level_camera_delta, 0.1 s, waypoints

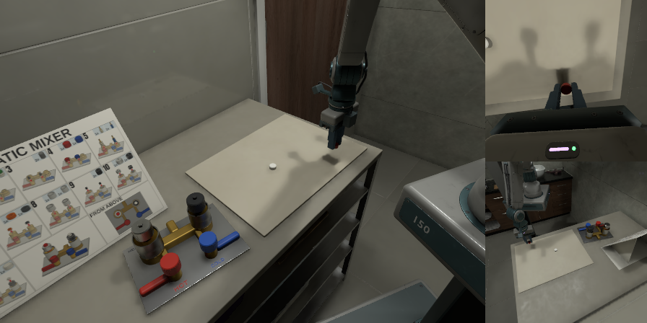R 236 503 694, -1 100 1, 77 0 64, 21. Base. Camera 571, -5 62 78, 100 8 0

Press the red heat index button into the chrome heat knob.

R412479444500502500479 B500500500
